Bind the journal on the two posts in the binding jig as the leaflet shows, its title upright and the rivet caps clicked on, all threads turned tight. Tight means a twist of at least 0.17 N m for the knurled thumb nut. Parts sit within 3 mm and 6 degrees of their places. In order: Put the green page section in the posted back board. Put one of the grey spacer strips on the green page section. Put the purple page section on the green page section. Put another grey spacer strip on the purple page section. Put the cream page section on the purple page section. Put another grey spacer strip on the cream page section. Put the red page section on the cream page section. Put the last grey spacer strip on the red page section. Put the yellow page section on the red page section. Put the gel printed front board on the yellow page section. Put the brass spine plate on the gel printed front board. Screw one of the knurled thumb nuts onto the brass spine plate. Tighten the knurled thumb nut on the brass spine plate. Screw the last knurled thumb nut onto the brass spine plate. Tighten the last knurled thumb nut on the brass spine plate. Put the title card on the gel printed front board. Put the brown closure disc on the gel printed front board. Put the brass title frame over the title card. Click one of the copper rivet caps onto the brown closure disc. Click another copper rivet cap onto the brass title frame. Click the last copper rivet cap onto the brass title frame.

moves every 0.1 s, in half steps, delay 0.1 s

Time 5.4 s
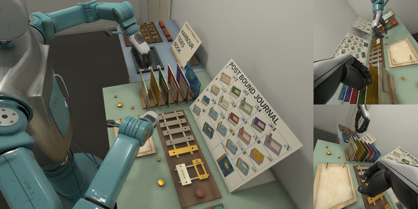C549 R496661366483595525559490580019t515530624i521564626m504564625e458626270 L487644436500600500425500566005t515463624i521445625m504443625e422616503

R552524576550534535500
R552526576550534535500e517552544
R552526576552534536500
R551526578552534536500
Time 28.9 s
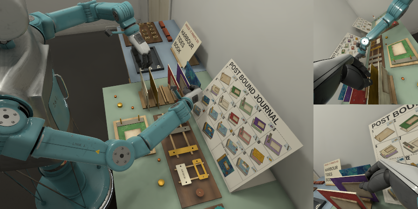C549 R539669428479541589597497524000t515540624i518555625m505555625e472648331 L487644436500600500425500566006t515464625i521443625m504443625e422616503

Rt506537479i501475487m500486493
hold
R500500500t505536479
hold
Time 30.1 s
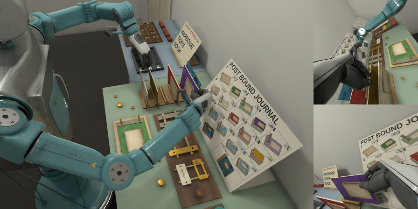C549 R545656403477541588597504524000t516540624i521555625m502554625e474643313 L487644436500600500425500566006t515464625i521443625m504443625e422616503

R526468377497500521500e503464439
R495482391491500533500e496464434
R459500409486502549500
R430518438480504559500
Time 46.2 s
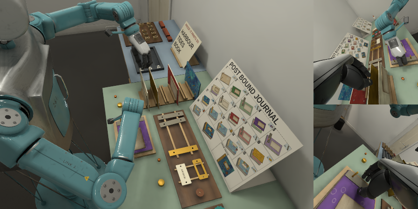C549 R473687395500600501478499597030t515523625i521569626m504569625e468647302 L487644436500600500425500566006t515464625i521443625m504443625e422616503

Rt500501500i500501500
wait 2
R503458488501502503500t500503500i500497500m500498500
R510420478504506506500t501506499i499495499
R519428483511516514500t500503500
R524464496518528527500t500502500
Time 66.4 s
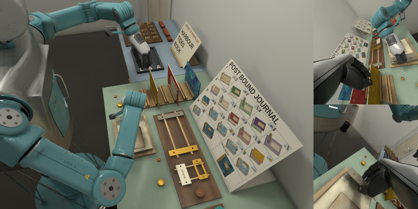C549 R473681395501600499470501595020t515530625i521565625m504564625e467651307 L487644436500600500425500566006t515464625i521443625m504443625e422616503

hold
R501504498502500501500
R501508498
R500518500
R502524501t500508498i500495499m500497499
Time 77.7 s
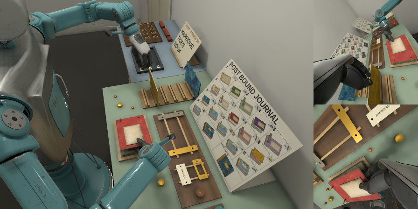C549 R486681361456531584511595471003t515537624i521555626m504555625e453642275 L487644436500600500425500566006t515464625i521443625m504443625e422616503

R501500498484500492500i500502499m500502499
R503500495486500493500t500496500i500506500m500505500
R510500485489498495500t500496500i500506500
R516502472495500497500t500497501m500504501
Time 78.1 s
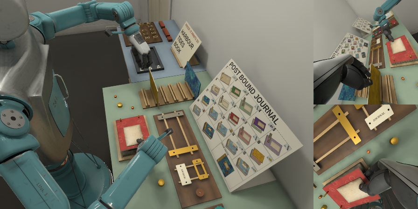C549 R487681360457543580517590461012t515534624i521560625m504560625e455641276 L487644436500600500425500566006t515464625i521443625m504443625e422616503

R516502466i500501500
R516500468
R510500480
R503500493
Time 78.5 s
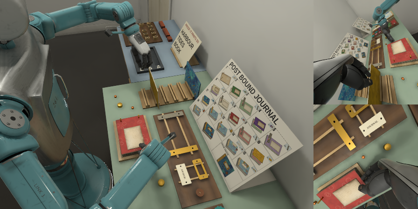C549 R490682354458543580517590460014t515532624i521561625m504562625e454639273 L487644436500600500425500566006t515464625i521443625m504443625e422616503

hold
hold
R512452494505496489500t500494500i500506500m500505500
R522410491511492477500t500491500i500509500m500509500
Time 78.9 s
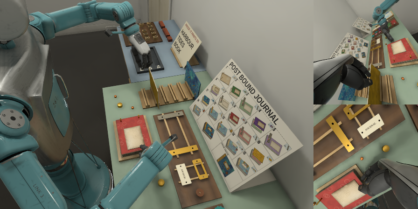C549 R491678353458543580519590461016t515532624i521562625m504563625e454638273 L487644436500600500425500566006t515464625i521443625m504443625e422616503

R527424504524488458500
R528468525534484443500
R529492536540480435500
R528494538541480433500e467510482
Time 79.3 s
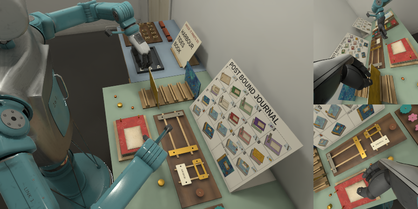C549 R497668357464540585555582485032t515524624i521570625m504570625e449635268 L487644436500600500425500566006t515464625i521443625m504443625e422616503

R528496538539478432500
R530498539536476433500
R533502542531470435500
R531504546525464434500
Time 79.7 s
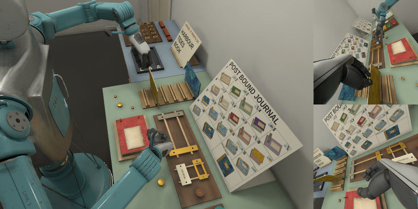C549 R503667365465534587587547517032t515523624i521570625m504571625e445643269 L487644436500600500425500566006t515464625i521443625m504443625e422616503

R530506548517456437500
R528508549507452439500
R527510551497448441500
R522512551489444444500
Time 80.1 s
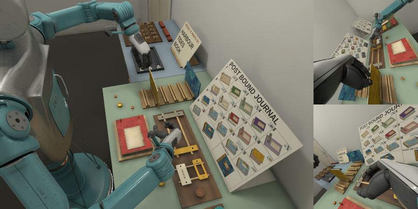C549 R509669375453546576587506550032t515523624i521570625m504571625e452653284 L487644436500600500425500566006t515464625i521443625m504443625e422616503

R521514550484444446500
R519514549479444446500
R519514549478444445500
R516514550479444446500
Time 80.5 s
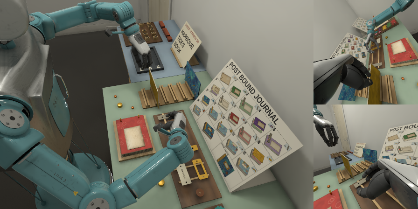C549 R513673385451573548557485581032t515523624i521570625m504571625e466651301 L487644436500600500425500566006t515464625i521443625m504443625e422616503

R514514549479444448500
R514516549479444448500
R514516549479444446500
R512516548479444446500
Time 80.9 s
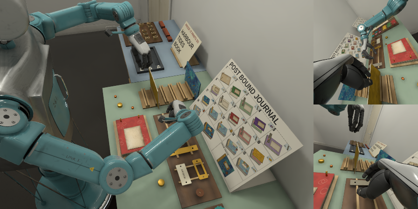C549 R516677394470594518513485598032t515523624i521570625m504571625e475643318 L487644436500600500425500566006t515464625i521443625m504443625e422616503

R512516548479444446500
R510516545480448450500
R507510528487468467500
R502504510
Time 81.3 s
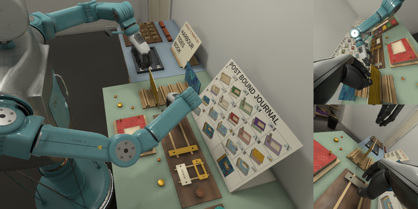C549 R519681402500600500475500597032t515523624i521570625m504571625e478637331 L487644436500600500425500566006t515464625i521443625m504443625e422616503

hold
hold
R498524513499498502500
R497546521
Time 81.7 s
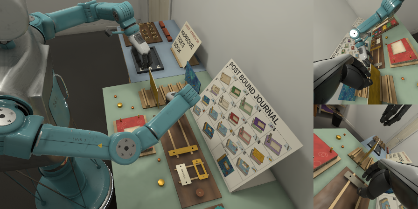C549 R519682403500600500475500597032t515523624i521570625m504571625e478637332 L487644436500600500425500566006t515464625i521443625m504443625e422616503

R494550517
R497538505
R500522500
hold
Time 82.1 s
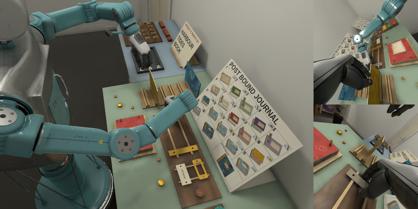C549 R519691405499600500474500597032t515523624i521570625m504571625e476640335 L487644436500600500425500566006t515464625i521443625m504443625e422616503

hold
Rt500503500i500498500m500497500
Rt500506500i500495500m500495500
hold
Rt500505500i500495500m500495500
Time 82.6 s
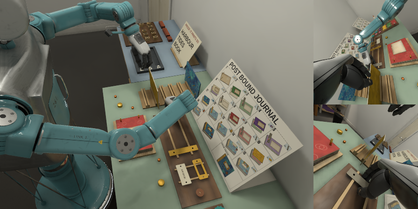C549 R519691405499600499474500597026t515526624i521567625m504567625e476640335 L487644436500600500425500566006t515464625i521443625m504443625e422616503

Rt500505500i500495500m500495500
Rt500500499i500495500m500495500
Rt500503499i500499499m500500499
Rt501508498i499497499m500499499
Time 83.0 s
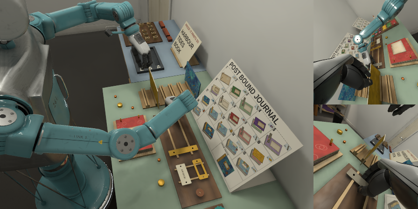C549 R519691405499600499474500597022t515527624i521563626m504563626e476640335 L487644436500600500425500566006t515464625i521443625m504443625e422616503

Rt501513497i499496498m500499499
hold
Ri500494498m500496498
Ri500493498
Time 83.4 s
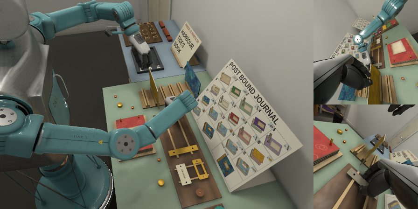C549 R519691405499600499474500597020t515530624i521564625m504564625e476640335 L487644436500600500425500566006t515464625i521443625m504443625e422616503

Rm500496499
hold
hold
R504470487
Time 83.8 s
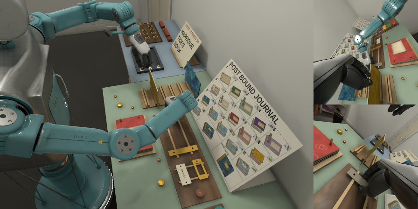C549 R519691405499600499474500597020t515530624i521564625m504564625e476640335 L487644436500600500425500566006t515464625i521443625m504443625e422616503

R503440475e514480462
R486426469e512482443
R459434469
R424458477
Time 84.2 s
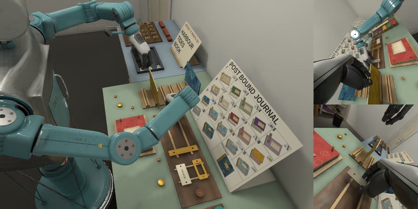C549 R517679400500600499475501597020t515530624i521564625m504564625e478637325 L487644436500600500425500566006t515464625i521443625m504443625e422616503

R395484487
R380496491
R377498492
R376498494502500501500
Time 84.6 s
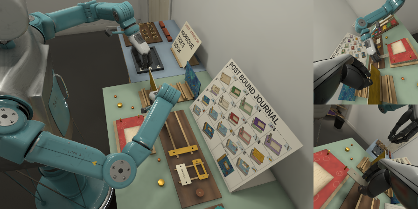C549 R495675397500600499475501597020t515530624i521564625m504564625e473644311 L487644436500600500425500566006t515464625i521443625m504443625e422616503

R385500496
R415510497
R450520498
R479518499
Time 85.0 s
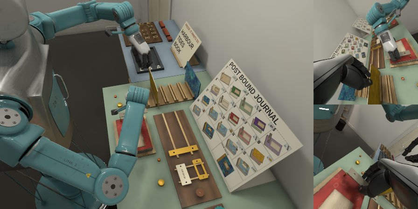C549 R475676395501600500475500597020t515530624i521564625m504564625e469649306 L487644436500600500425500566006t515464625i521443625m504443625e422616503

R494506499
hold
hold
R499510502502496501500t499510497
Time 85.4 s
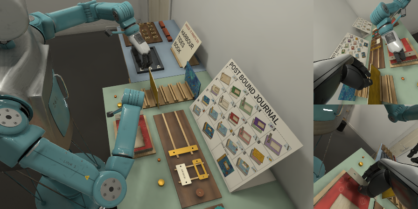C549 R473677395500600500475500597020t515530624i521564625m504564625e468649306 L487644436500600500425500566006t515464625i521443625m504443625e422616503

R499516502503494499500
R497514501
R500506500501498498500
hold
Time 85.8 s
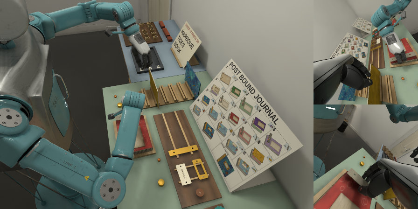C549 R473680395501600502472499596020t514530624i521564625m504564626e467651305 L487644436500600500425500566006t515464625i521443625m504443625e422616503

hold
R498496499501506498500
R498494499502508496500
R499498497501506498500t501510498m500495498
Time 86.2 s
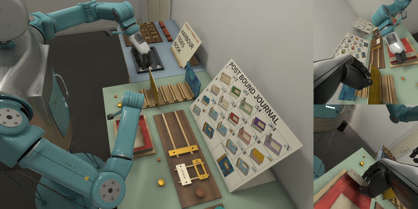C549 R473679395502600502475498597020t514530624i521564625m504564626e467651305 L487644436500600500425500566006t515464625i521443625m504443625e422616503

R501502498
R500504500
hold
hold
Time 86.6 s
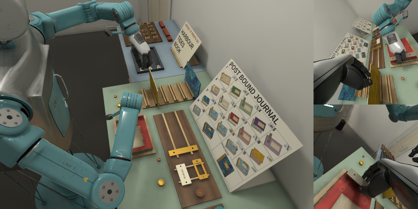C549 R472680395502600502476498597020t514529624i521564625m504564625e467651304 L487644436500600500425500566006t515464625i521443625m504443625e422616503

hold
R502500501499500502500
R502502501498500504500
R502506501
R500510500
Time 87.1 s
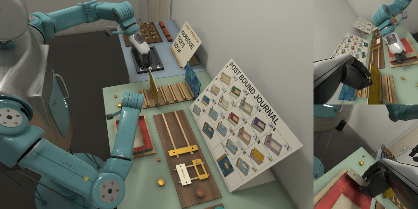C549 R473681395501600501476499597020t514529624i521564625m504564625e467651305 L487644436500600500425500566006t515464625i521443625m504443625e422616503

hold
hold
hold
R500510500498498499500
R500520500t502508498i500496499m500497499
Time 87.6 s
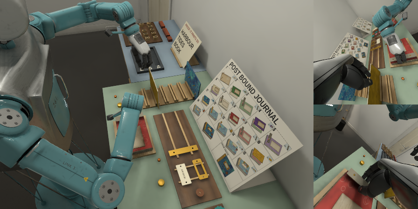C549 R473681395501600501475499597020t514529624i521564625m504564625e466651305 L487644436500600500425500566006t515464625i521443625m504443625e422616503

Rt501503500i500499500m500499500
Rt500499500i500501500m500501500
Rt499499500i500501500
R500502500t499498500i500502500m500502500
